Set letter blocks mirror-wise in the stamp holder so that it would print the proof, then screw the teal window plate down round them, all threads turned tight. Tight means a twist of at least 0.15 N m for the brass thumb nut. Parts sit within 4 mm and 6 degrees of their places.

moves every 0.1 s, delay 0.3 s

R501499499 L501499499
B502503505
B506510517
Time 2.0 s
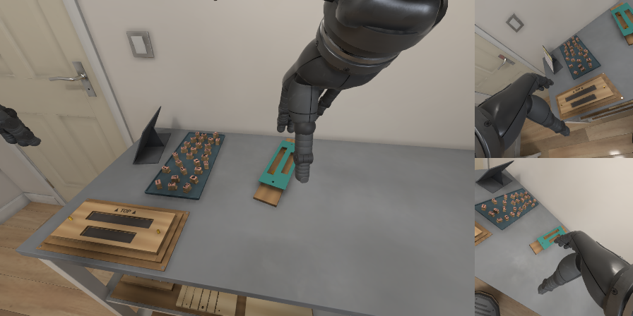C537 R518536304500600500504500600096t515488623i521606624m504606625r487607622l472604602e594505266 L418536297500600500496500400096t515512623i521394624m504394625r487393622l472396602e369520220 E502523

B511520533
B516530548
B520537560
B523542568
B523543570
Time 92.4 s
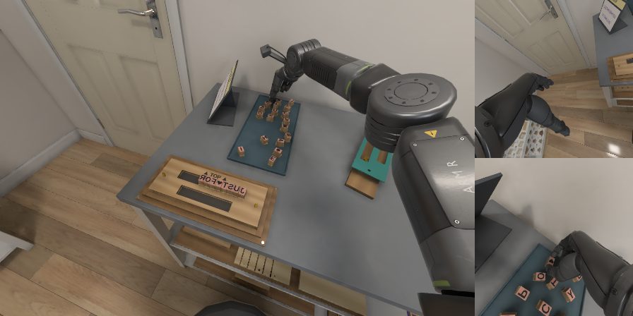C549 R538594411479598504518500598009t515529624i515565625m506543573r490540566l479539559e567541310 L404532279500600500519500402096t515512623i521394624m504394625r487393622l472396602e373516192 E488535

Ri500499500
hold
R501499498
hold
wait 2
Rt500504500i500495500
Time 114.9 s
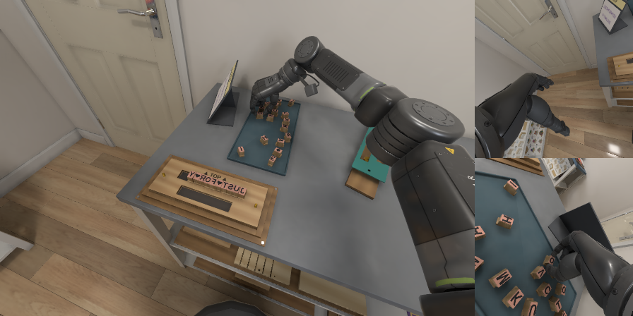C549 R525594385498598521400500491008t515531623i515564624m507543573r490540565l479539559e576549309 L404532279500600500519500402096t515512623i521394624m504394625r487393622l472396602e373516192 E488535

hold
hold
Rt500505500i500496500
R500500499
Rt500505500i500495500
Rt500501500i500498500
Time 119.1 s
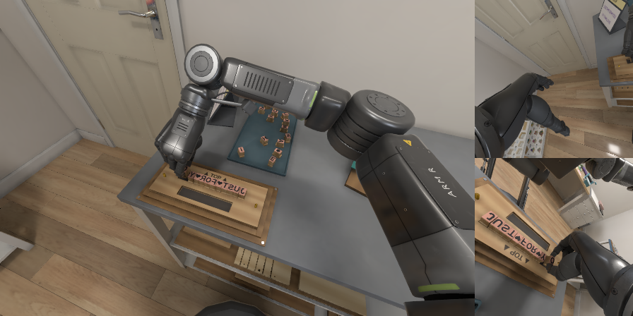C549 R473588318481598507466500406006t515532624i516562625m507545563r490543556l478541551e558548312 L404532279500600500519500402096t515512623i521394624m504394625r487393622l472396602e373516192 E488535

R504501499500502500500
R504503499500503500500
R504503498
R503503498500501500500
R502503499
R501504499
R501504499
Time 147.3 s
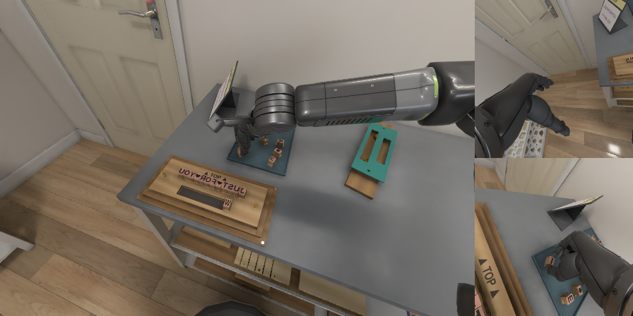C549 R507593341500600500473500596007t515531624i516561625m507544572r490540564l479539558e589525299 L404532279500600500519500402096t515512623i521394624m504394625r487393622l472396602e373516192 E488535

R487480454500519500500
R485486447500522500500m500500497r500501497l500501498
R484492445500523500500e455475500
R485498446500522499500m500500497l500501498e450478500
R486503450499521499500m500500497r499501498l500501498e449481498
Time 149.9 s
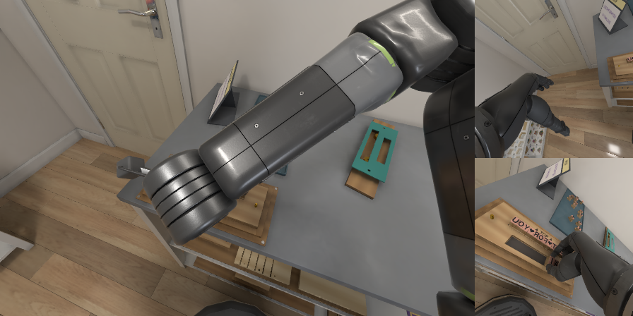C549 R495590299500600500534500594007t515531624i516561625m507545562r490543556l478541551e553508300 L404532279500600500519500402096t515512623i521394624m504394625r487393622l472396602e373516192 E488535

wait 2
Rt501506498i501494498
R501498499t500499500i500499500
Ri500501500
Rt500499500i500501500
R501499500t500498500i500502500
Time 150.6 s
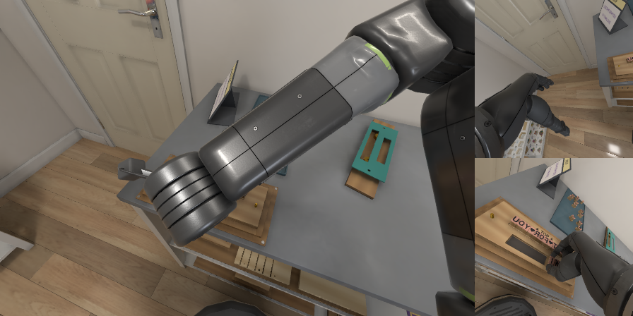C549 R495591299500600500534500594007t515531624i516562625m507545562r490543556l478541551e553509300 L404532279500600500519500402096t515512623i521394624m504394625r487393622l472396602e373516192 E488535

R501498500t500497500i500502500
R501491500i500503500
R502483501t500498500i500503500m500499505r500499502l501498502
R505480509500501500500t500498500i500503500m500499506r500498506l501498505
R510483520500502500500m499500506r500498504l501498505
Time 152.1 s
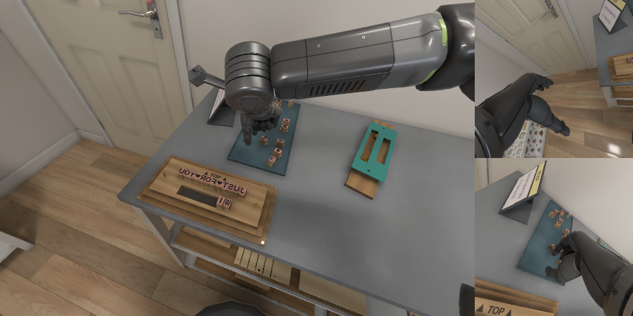C549 R514579342500600499543501590015t515525624i515569625m506543574r490540565l478539559e577512298 L404532279500600500519500402096t515512623i521394624m504394625r487393622l472396602e373516192 E488535

R529502563501504500500e493517510
R528502563501505500500e486518512
R526504560502504500500e479520514
R524506555502504500500e476523514
R520507546e475522512
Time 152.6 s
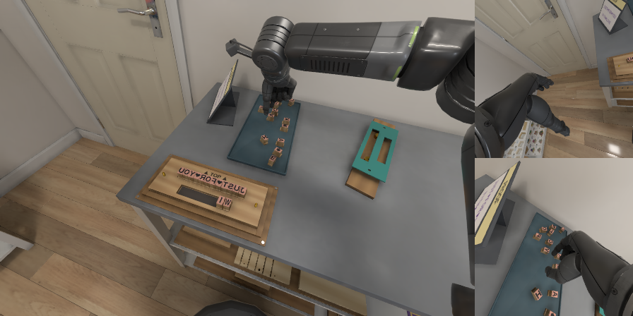C549 R530580374500600499550501587015t515525624i515569625m506543574r490540566l478539559e579520301 L404532279500600500519500402096t515512623i521394624m504394625r487393622l472396602e373516192 E488535

R516510537501502500500e473522511
R509511524
R504514512501501500500
R500509503
hold
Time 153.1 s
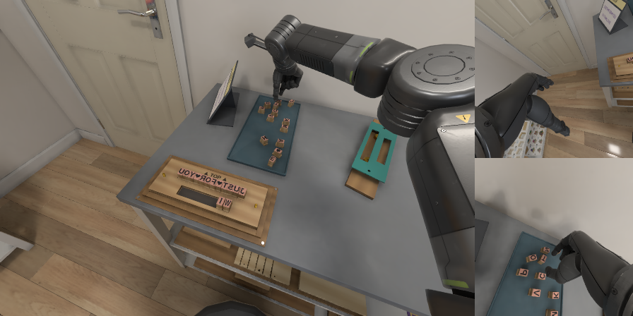C549 R541584399500600499555501584015t515525624i515569625m506543574r490540566l478539559e567530308 L404532279500600500519500402096t515512623i521394624m504394625r487393622l472396602e373516192 E488535

hold
R500499499
hold
hold
hold
hold
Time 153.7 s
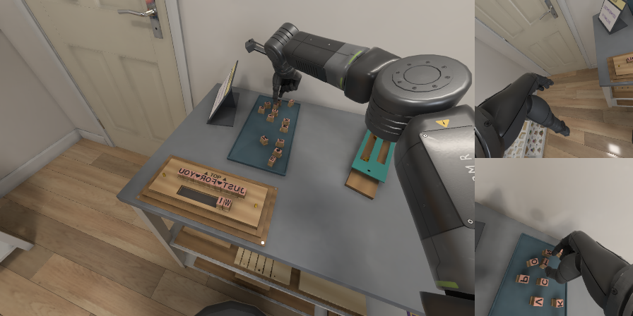C549 R541588401500600500555500583015t515525624i515569625m506543574r490540566l478539559e564534309 L404532279500600500519500402096t515512623i521394624m504394625r487393622l472396602e373516192 E488535

R500499499
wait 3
R500504499i500499500
R499510498t501504499i501495499m500500499
R499512498t500500501i500498500m500500501
R501509499t500501500i500498500m500501500
R502506499t501506499i501494499m500500498r500500498l501500499
R501504499t500501500i500499500m499500500r500500501l501500500
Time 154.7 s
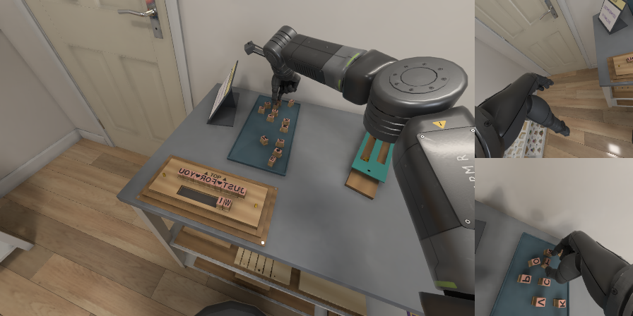C549 R541589401500600500555500583015t515525624i515568625m506543574r490540566l478539559e564535309 L404532279500600500519500402096t515512623i521394624m504394625r487393622l472396602e373516192 E488535

R501502499t500505499i500495499m500500499r500500499l500500499
R501501499t499497501i499504501m500500502r500500501l500500501
hold
R501500499t500497501
hold
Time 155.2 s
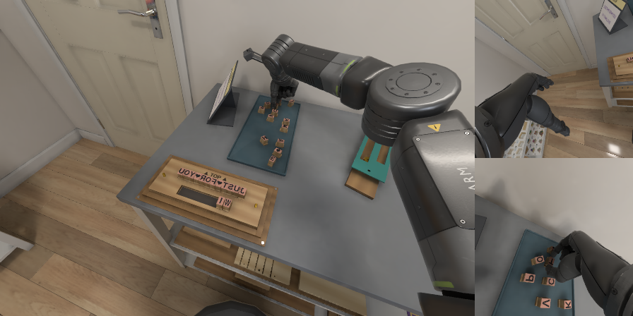C549 R541593401500600500555500583009t515529624i516563625m506543573r490540565l479539559e564537310 L404532279500600500519500402096t515512623i521394624m504394625r487393622l472396602e373516192 E488535

hold
hold
Rt500506500i500495500
R501500499
Rt500502500i500499500
Rt501506498i501494498m500500499l500500499
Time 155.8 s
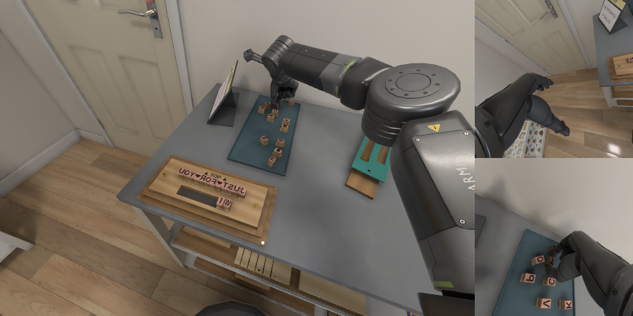C549 R541594401500600500555500583013t515527624i515566625m506543575r490540566l479539560e564537310 L404532279500600500519500402096t515512623i521394624m504394625r487393622l472396602e373516192 E488535

Rt501511497i502489497m500500497r500500497l500500497
Rt501515496i502486496l501500497
Rm500500497r500500497
R501497499t501514496i502487496m500500497r500500497l501501497
R501489499m500500497
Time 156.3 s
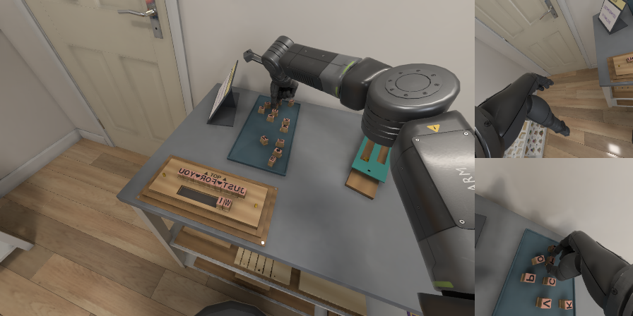C549 R541594401500600500555500583006t515532624i516562625m506544573r490540564l479539558e564537310 L404532279500600500519500402096t515512623i521394624m504394625r487393622l472396602e373516192 E488535

R500481498500499501500m500500497r500500497
R498478494501495501500m500500497r500500497l500500498
R496480488500489500500e518484493
R492484478500480500500m500500497r500501498l500501498e530480490
R487486470500472500500
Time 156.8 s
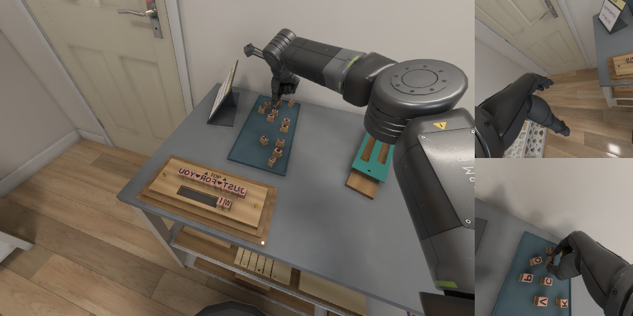C549 R540589400500600500554500584005t515532624i516562625m506544568r490540560l479540554e565536309 L404532279500600500519500402096t515512623i521394624m504394625r487393622l472396602e373516192 E488535

R484490464500467500500m500500497r499501499l500501499
R483490462500464500500
R482492461499463501500m500501498r499501499l500501499
R482493461499462501500e531501486
R482495460499462500500
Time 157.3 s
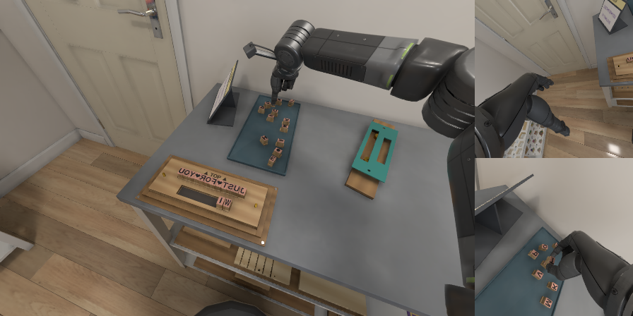C549 R534582387501600501513499599005t515532624i516562625m507544564r490541557l479541552e581527303 L404532279500600500519500402096t515512623i521394624m504394625r487393622l472396602e373516192 E488535

R482495460500463500500r500502499
R481496460499462501500
R482496461499462501500
R482497461499462501500
R482497461500463500500e504509500
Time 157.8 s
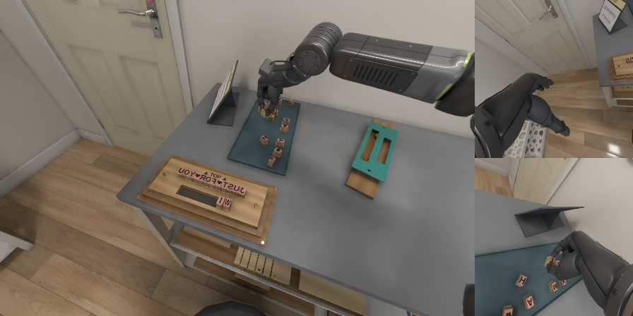C549 R524579367501600501449500586006t515532624i516562625m507545563r490542556l478542551e597528296 L404532279500600500519500402096t515512623i521394624m504394625r487393622l472396602e373516192 E488535

R481498461500462500500e499509503
R481498461499462500500e494508506
R481499461499462500500
R481499460499462501500
R482500460499462501500
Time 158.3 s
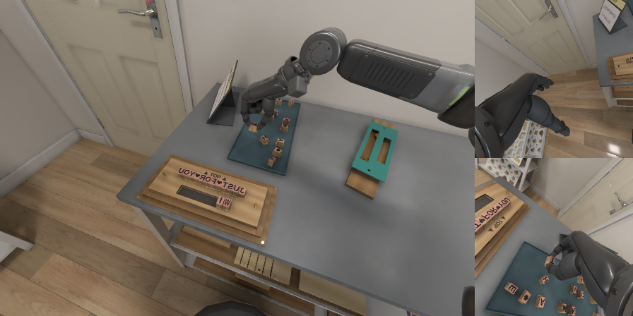C549 R514578347501600501406500535006t515532624i516562625m507545563r490543556l478542551e601534295 L404532279500600500519500402096t515512623i521394624m504394625r487393622l472396602e373516192 E488535

R482500461499462500500e479505513
R481501461499462500500
R481501460499462500500
R481502460499463500500
R482502462499464500500e468503513
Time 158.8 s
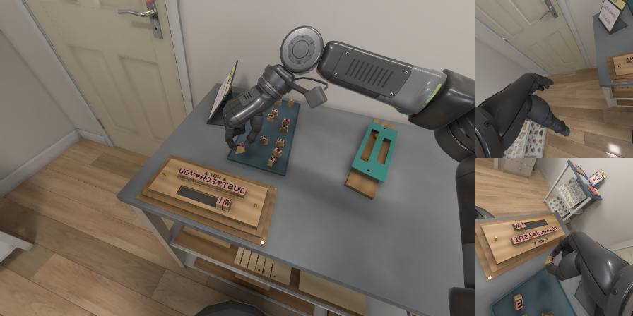C549 R504578327500600501405500469006t515532624i516562625m507545563r490543556l478542551e595538300 L404532279500600500519500402096t515512623i521394624m504394625r487393622l472396602e373516192 E488535

R483504463499465500500e466502512
R485505467500468500500t503514496e467502510
R487507471500473500500
R491508478500480500500
R496512488500489500500
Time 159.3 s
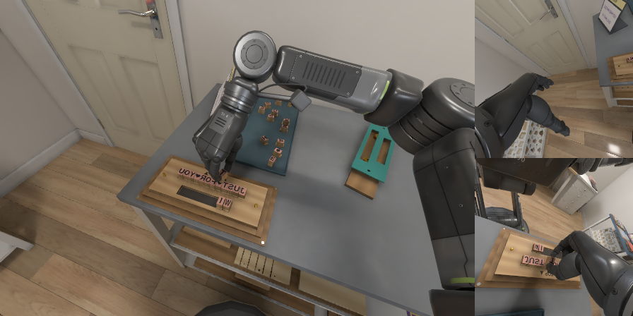C549 R495580308500600500443500418006t515532624i516562625m507545563r490543556l478542551e580540307 L404532279500600500519500402096t515512623i521394624m504394625r487393622l472396602e373516192 E488535

R499515495500495500500
R501511498
hold
Rt501513496
R501499499
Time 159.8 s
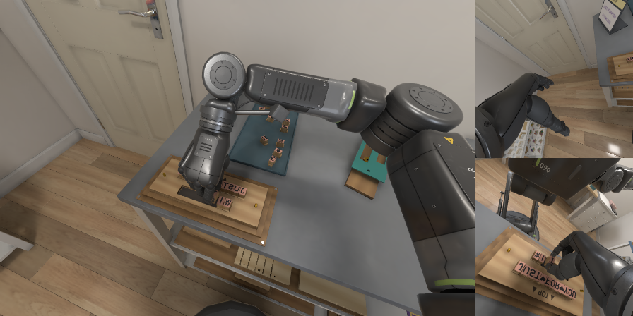C549 R491586301500600500466500406006t516532624i516562625m507545563r490543556l478542551e571544310 L404532279500600500519500402096t515512623i521394624m504394625r487393622l472396602e373516192 E488535

hold
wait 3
R502501499500499500500
R503502498500498500500
R504503498500498500500
R503503499
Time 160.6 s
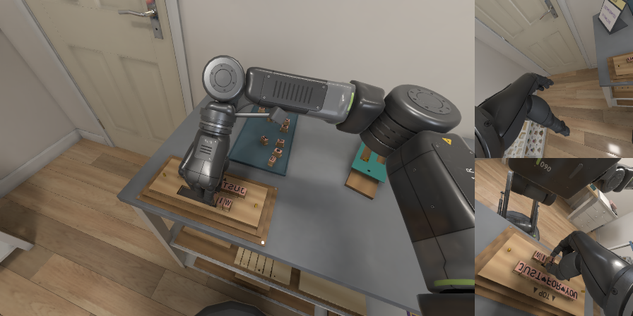C549 R491587300500600500466500406006t516532624i516562625m507545563r490543556l478542551e571544310 L404532279500600500519500402096t515512623i521394624m504394625r487393622l472396602e373516192 E488535

R502503499500499500500
R501503499t500513496
R501504499
R501504499
hold
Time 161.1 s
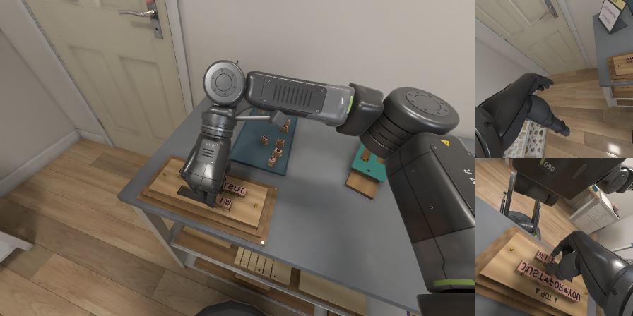C549 R492589300500600500469500405006t516532624i516562625m507545563r490543556l478542551e571546310 L404532279500600500519500402096t515512623i521394624m504394625r487393622l472396602e373516192 E488535

hold
hold
Rt500507498i501493498
R501498500t500501500i500499500
Rt500499500i500501500
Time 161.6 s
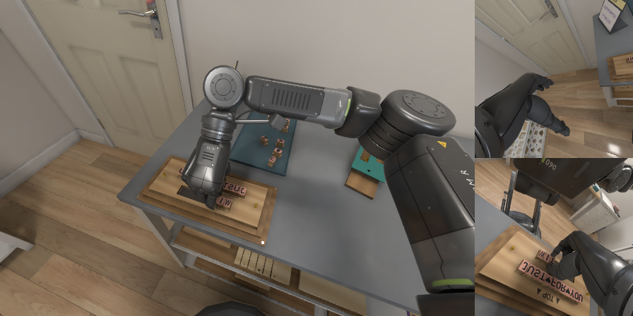C549 R492591300500600500469500405006t516532624i516562625m507545563r490543556l478542551e571547310 L404532279500600500519500402096t515512623i521394624m504394625r487393622l472396602e373516192 E488535

Rt500499500i500502500
Rt500498500i500502500
R501497499t500497500i500502500
R501490499t500495500i500504500m500499504r500498504l500499503e499493500
R501483500500501500500m500498507r500499503e500488499
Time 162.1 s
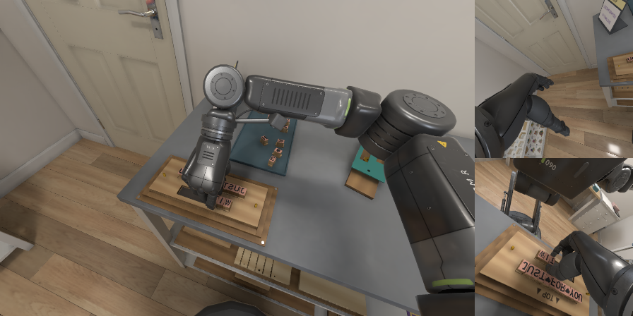C549 R492590300500600500469500405009t516531625i516564626m507545563r490543556l478542551e571546310 L404532279500600500519500402096t515512623i521394624m504394625r487393622l472396602e373516192 E488535

R504481505500507500500m500499509r500498507l501498506
R508483511500515500500l500499503
R514487520500525500500r500500504l500500503
R518490526500533500500m500500502r500500502l500500502e536494489
R520492530500538501500r500500502e539493486
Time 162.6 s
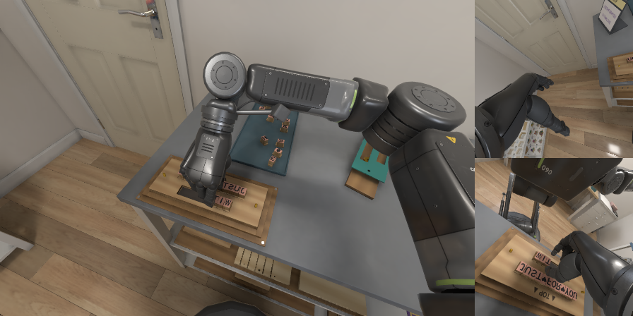C549 R492585301500600500465500406015t515526625i516569626m507543569r490541560l478540555e572543309 L404532279500600500519500402096t515512623i521394624m504394625r487393622l472396602e373516192 E488535

R521493531500539501500e538494484
R521495532501540500500l501500501e536496483
R521496532501540500500m499501501r500500501e533494482
R520498532500540500500l500499501e529492482
R521498532500541500500l500499501
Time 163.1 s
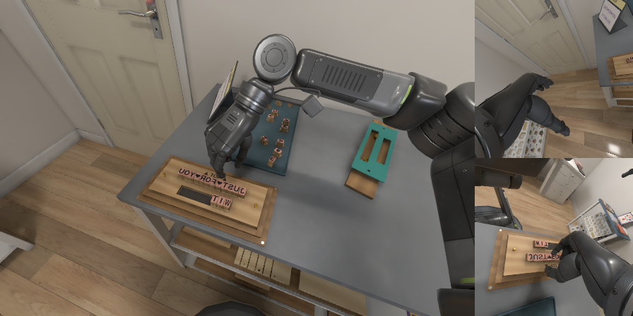C549 R499580313500600500424500435015t515525625i516569626m507543573r490541565l478540558e589540303 L404532279500600500519500402096t515512623i521394624m504394625r487393622l472396602e373516192 E488535

R521499532500541500500i499500500
R520500531501540500500
R520501532501540500500
R520502531501540500500e508489491
R520504531500539500500e503487494
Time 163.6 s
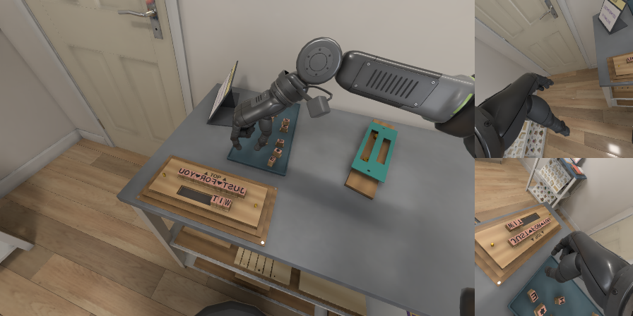C549 R510580330500600499400500502016t515525625i516569626m506544574r490541566l478539560e603536294 L404532279500600500519500402096t515512623i521394624m504394625r487393622l472396602e373516192 E488535

R518505529500537500500
R515507525501532500500
R512510519501525500500
R508513512501516500500
R505514506500509499500
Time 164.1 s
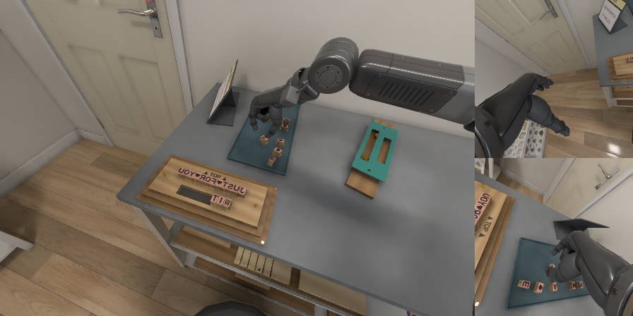C549 R520581346500600499426500567016t515525625i515569626m506544574r490541566l479539560e606531290 L404532279500600500519500402096t515512623i521394624m504394625r487393622l472396602e373516192 E488535

R502509501
hold
hold
hold
hold
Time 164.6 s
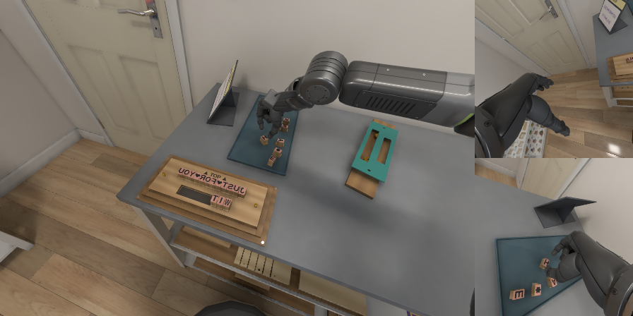C549 R525587354500600500452500588016t515525625i515569626m506544574r490541566l479539560e605532292 L404532279500600500519500402096t515512623i521394624m504394625r487393622l472396602e373516192 E488535

R500505499
R501510499
R501513498
R501511499
R501508499
R501504500
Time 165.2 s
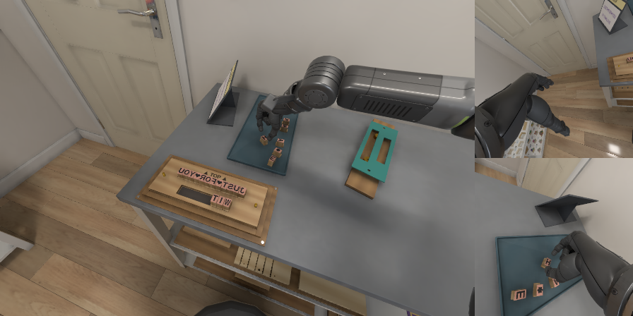C549 R525590354500600500452500587016t515525625i515569626m506544574r490541566l479539560e605533292 L404532279500600500519500402096t515512623i521394624m504394625r487393622l472396602e373516192 E488535

hold
R500500499
hold
hold
Rt499505500i500494500
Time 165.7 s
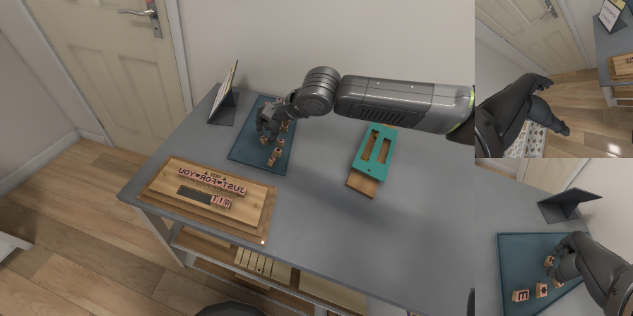C549 R525594354500600500451500587016t515525625i515569626m506544574r490541566l479539560e605535292 L404532279500600500519500402096t515512623i521394624m504394625r487393622l472396602e373516192 E488535

R501500499
Rt500505500i501493500
Rt500502499i500496499
Rt501507498i501492498m500500499r500500499l500500499
Rt501512497i501488496m500500497r500500497l501500497
Rt501515496i502486496
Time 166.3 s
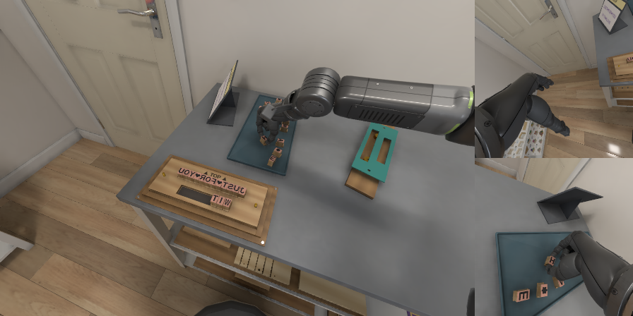C549 R525594353500600500451500587008t515530625i516563626m506544574r490541566l479539560e605535292 L404532279500600500519500402096t515512623i521394624m504394625r487393622l472396602e373516192 E488535

R500497499m500500497r500500497l501501497
R500490500m500500497r500500497l501501497e499493499
R500481499i502486495m500500497e499490498
R497475494501502500500m500500497r500500497l500500498e498488498
R492475487500506500500e497487499
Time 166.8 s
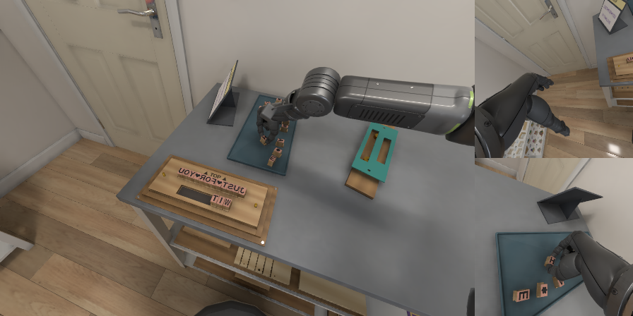C549 R525594353500600500452500587006t515532624i515561625m506544571r490540563l479539556e605535292 L404532279500600500519500402096t515512623i521394624m504394625r487393622l472396602e373516192 E488535

R483478475500511500500t502513496i502488496m500500497r500501497l500500498e492484501
R476482465500516500500e483480505
R470486457500519500500t502514496i502487496m500500497r500501498l500501498e475476508
R468489454500521500500
R467492452500522500500m500500497r500501498
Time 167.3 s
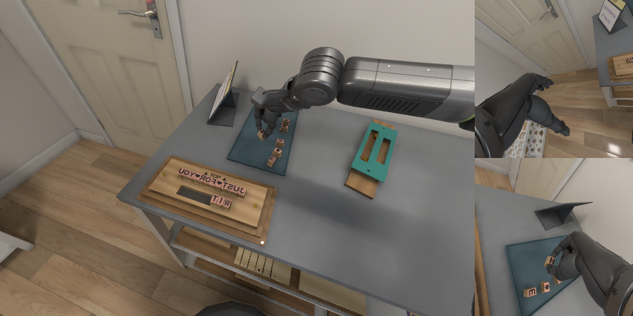C549 R520583347500600500462500592006t515531624i515561625m506544567r490541558l479540553e603529292 L404532279500600500519500402096t515512623i521394624m504394625r487393622l472396602e373516192 E488535

R467494452500522500500
R467497452499522500500t501513496i502487496m500501499r499501499l500501499
R467500453499522500500e437478508
R469503455499521500500t501512497i502488496e435480503
R473505460500518500500r500501500
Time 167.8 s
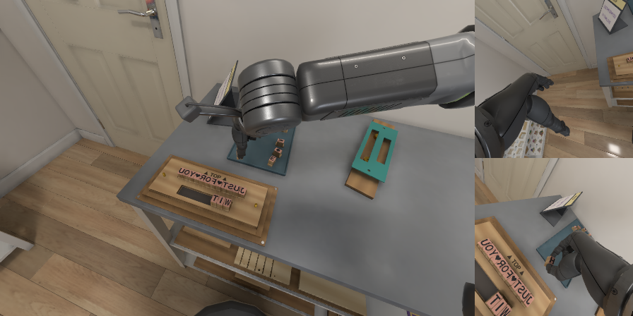C549 R503578323500600501498499600006t515532624i515561625m506544563r490542556l478541551e585516297 L404532279500600500519500402096t515512623i521394624m504394625r487393622l472396602e373516192 E488535

R479508468500514500500
R485512477499511500500
R493516487
R498516495t501511497i502489497
R500510498i502490497
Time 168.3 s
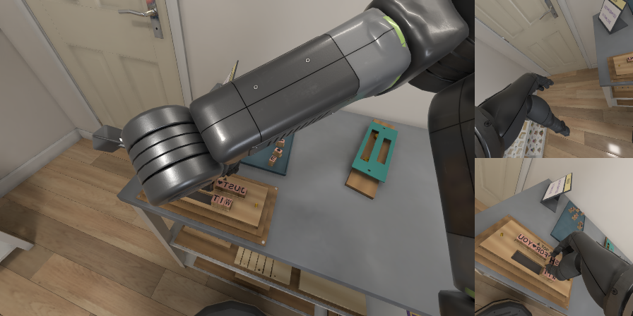C549 R489581304500600501530499595007t515531624i515561625m506545563r490543556l478542551e555508300 L404532279500600500519500402096t515512623i521394624m504394625r487393622l472396602e374516193 E488535

R500503499t501510497
Ri501490497
hold
hold
R502499500500501500500t501511497
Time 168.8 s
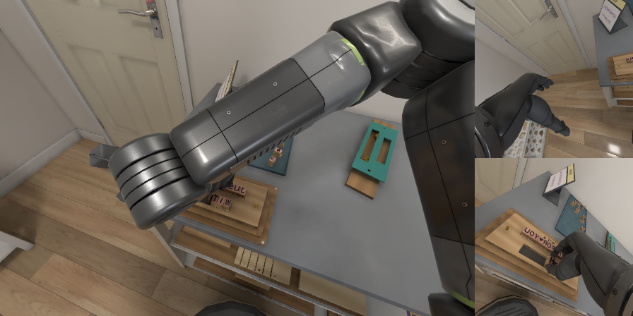C549 R487587301500600500533500594007t515531624i516562626m506545563r490543556l478542551e549511301 L404532279500600500519500402096t515512623i521394624m504394625r487393622l472396602e373516192 E488535

Ri502489497
R501499499
hold
R501500499t501510497
R503502499500501500500i501490496
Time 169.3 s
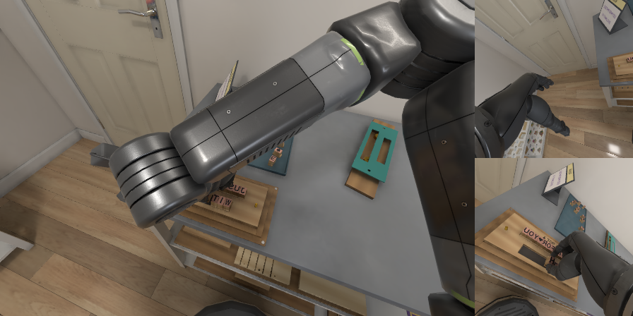C549 R488587301500600500534500594007t515532624i516562626m506545563r490543556l478542551e549511301 L404532279500600500519500402096t515512623i521394624m504394625r487393622l472396602e373516192 E488535

R504503499500502500500t501509498i501491497
R503503499
R502504499t501513496i501488496
R502504499t501514496i501487496
R501504499t502515495i502486495
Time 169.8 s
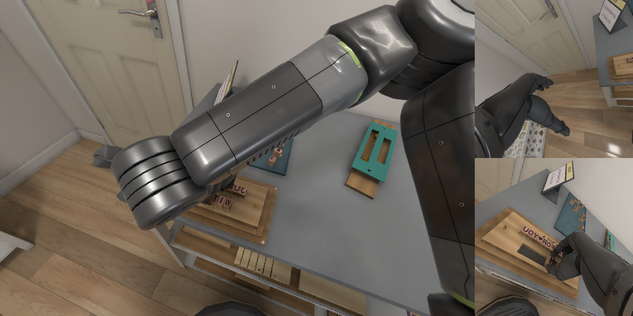C549 R488588301500600500535500594007t515531624i516562625m506545563r490543556l478542551e549512301 L404532279500600500519500402096t515512623i521394624m504394625r487393622l472396602e373516192 E488535

R501503499
R501502500
R501501500
hold
R501499499
